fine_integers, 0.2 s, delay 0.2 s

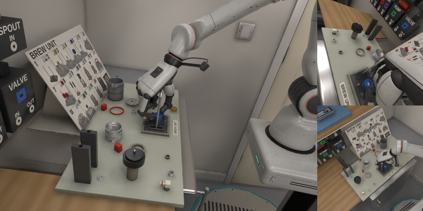R 555 47 903, -12 -10 -99, 75 65 -16, 13, tips 19 41 156, 29 88 156, 9 63 99, -14 58 89, -31 58 80. Base. Camera 497 716 1342, 7 -86 -51, -98 -15 12
55454,4706,90259,-12734,-27918,2223,1277,1889,4130,15594,2930,8762,15635,897,6312,9873,-1378,5821,8854,-3081,5792,7974,0,0,0

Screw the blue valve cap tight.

55363,4704,90232,-12743,-27903,2241,1795,2417,3680,15452,2537,9231,15639,895,6311,9885,-1387,5820,8815,-3027,5792,7940,-1,-14,0
